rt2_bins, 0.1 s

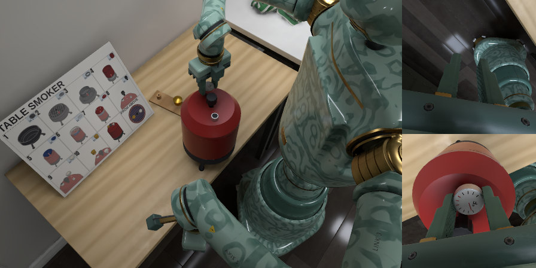R 383 -104 1104, 1 0 -100, -82 -58 -1, 35. L 422 312 1074, -1 1 -100, -12 -99 -1, 22. Base. Camera 422 482 1812, -2 -51 -86, -100 2 1

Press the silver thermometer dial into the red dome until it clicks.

0 128 128 127 128 128 128 255 128 128 128 128 128 128 204 128 128 128
